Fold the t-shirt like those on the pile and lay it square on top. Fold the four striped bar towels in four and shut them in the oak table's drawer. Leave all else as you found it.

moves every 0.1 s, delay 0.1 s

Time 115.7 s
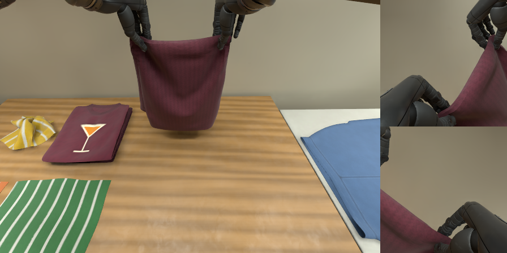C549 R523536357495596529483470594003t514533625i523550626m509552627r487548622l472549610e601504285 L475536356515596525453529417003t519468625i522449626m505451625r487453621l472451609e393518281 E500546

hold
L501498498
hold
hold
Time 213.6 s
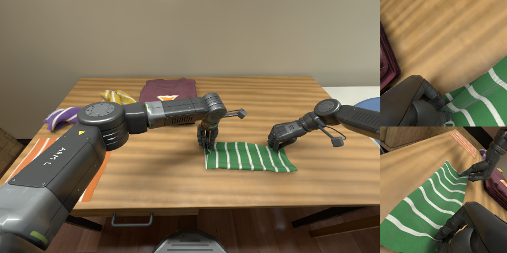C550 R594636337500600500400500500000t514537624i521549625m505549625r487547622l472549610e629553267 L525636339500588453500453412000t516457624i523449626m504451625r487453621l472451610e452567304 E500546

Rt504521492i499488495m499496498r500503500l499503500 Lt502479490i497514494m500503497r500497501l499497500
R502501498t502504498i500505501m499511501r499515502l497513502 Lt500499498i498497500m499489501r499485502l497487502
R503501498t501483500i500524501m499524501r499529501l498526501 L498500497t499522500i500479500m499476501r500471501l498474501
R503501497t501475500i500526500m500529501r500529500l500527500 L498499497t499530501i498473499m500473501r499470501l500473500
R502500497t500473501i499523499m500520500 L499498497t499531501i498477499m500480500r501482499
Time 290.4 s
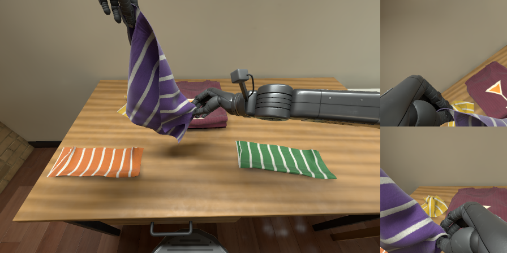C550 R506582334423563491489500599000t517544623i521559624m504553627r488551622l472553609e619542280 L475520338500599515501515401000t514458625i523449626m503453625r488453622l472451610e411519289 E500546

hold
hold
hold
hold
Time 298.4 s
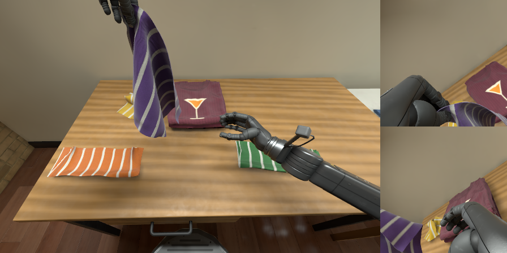C550 R531591328402512514514500599053t515513624i521581625m504581626r487581622l473582609e632585240 L475520338500599515501515401000t514458625i523449626m503453625r488453622l472451610e411519290 E500546

hold
hold
hold
hold
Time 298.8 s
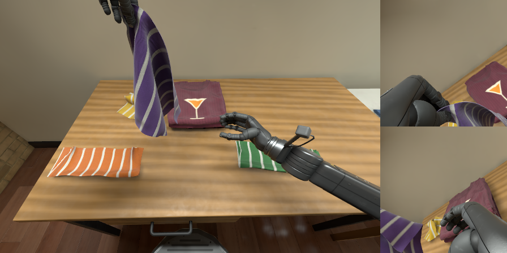C550 R531591328402512514514500599053t515513624i521581625m504581626r487581622l473582609e632585240 L475520338500599515501515401000t514458625i523449626m503453625r488453622l472451610e411519290 E500546

hold
hold
hold
hold
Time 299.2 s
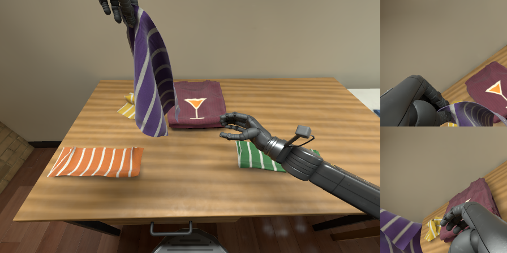C550 R531591328402512514514500599053t515513624i521581625m504581626r487581622l473582609e632585240 L475520338500599515501515401000t514458625i523449626m503453625r488453622l472451610e411519290 E500546

hold
hold
hold
hold
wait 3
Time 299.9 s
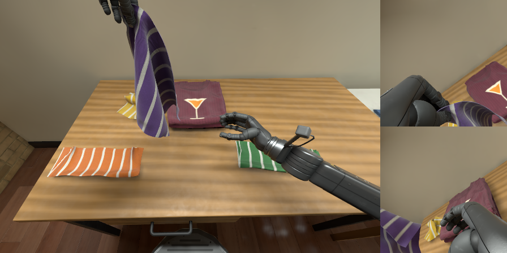C550 R531591328402512514514500599053t515513624i521581625m504581626r487581622l473582609e632585240 L475520338500599515501515401000t514458625i523449626m503453625r488453622l472451610e411519290 E500546

hold
hold
hold
hold
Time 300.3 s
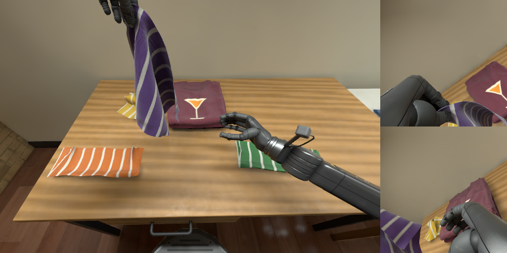C550 R531591328402512514514500599053t515513624i521581625m504581626r487581622l473582609e632585240 L475520338500599515501515401000t514458625i523449626m503453625r488453622l472451610e411519290 E500546

hold
hold
hold
hold
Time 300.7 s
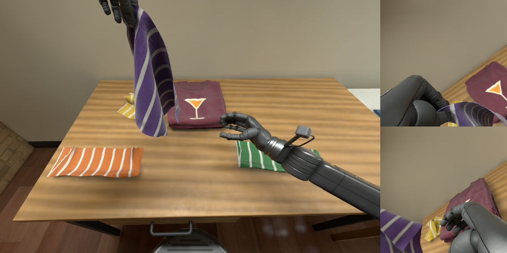C550 R531591328402512514514500599053t515513624i521581625m504581626r487581622l473582609e632585240 L475520338500599515501515401000t514458625i523449626m503453625r488453622l472451610e411519290 E500546

hold
hold
R497501497501502499500 L501501497500498500500
R495501498501504499500e493507514 L502502497500496500500e506499503
R492500499501506499500e490512515 L503503498500493500500e507495502
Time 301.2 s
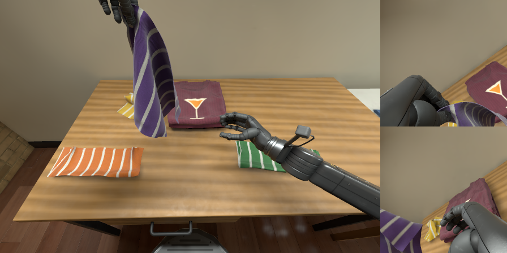C550 R531591328402513516516500599053t515513624i521581625m504581626r487581622l473582609e631587240 L476520338499599515502515401000t514458625i523449626m503453625r488453622l472451610e411518290 E500546

R491499500501508499500e488515516 L503503498500491500500
R489498500501509499500e485519516 L504504498500490500500e511495503
R489498500501508498500e484520516 L504504498500490500500e511494503
R489499500501508498500e482520516 L505504497500490499500e512494503
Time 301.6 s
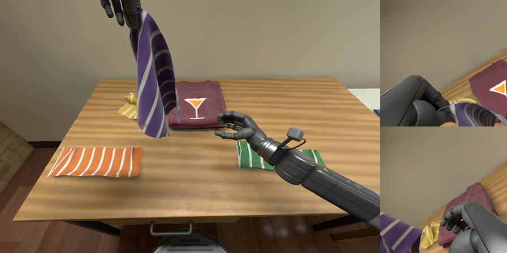C550 R527590330404514526526498597053t515513624i521581625m504581626r487581622l473582609e627593242 L477522338497599515514515402000t514458625i523449626m503453625r488453622l472451610e413513288 E500546

R490499500501509498500e481520516 L504504497500490499500e513495504
R489499500501509498500e480519517 L504504498500490500500e513495504
R489499500501508498500e479519517 L504504498500490500500e514495504
R489499500501508498500e478519518 L505504497500490500500e515496504
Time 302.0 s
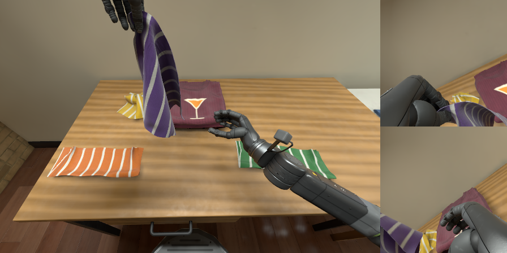C550 R523589331409516537537496593053t515513624i521581625m504581626r487581622l473582609e620601244 L479523338495599514528515405000t514458625i523449626m503453625r488453622l472451610e417509288 E500546

R489499500501508498500e477519518 L505504497500491500500e515496504
R489499500501509498500e475518518 L505504498500491500500e516496504
R489499501501509498500 L504504498500490500500e516496504
R489499501501508498500 L504504498500490500500e517497505
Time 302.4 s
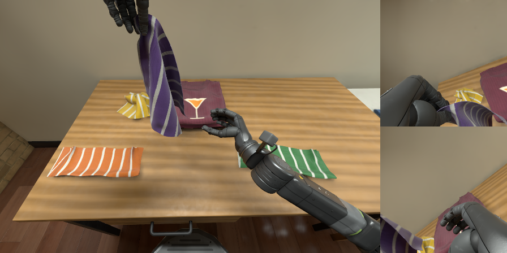C550 R520588332414518548548494588053t515513624i521581625m504581626r487581622l473582609e612608248 L481524338493599514540515410000t514458625i523449626m503453625r488453622l472451610e421505287 E500546

R489498501501508498500 L504504498500490500500e517497505
R489499500500508498500 L504504498500491499500e516497504
R490499500500507499500 L503504497500492499500e514499504
R492500499500505499500 L502502497500494500500e513500504
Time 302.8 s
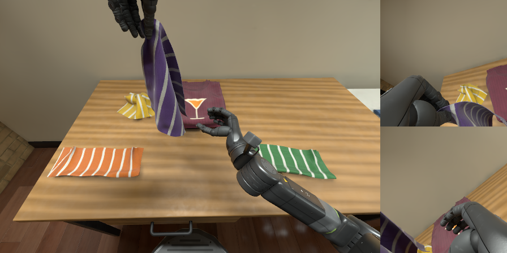C550 R516588334420520557557492582053t515513624i521581625m504581626r487581622l473582609e602615251 L482526338492599513552515416000t514458625i523449626m503453625r488453622l472451610e426501286 E500546

R495500499501503499500 L502502497500496500500e511500504
Le508501504
R499501499500501500500 L501501498
R499501498
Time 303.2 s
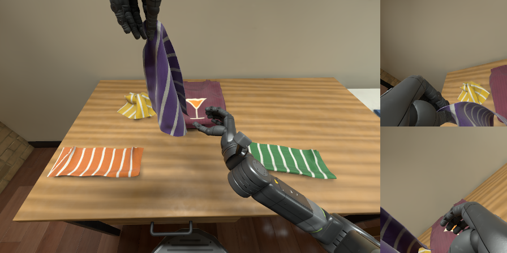C550 R515587334423520560560491580053t515513624i521581625m504581626r487581622l473582609e600616252 L483526338491599513556515419000t514458625i523449626m503454625r488453622l472451610e427499285 E500546

hold
hold
hold
hold
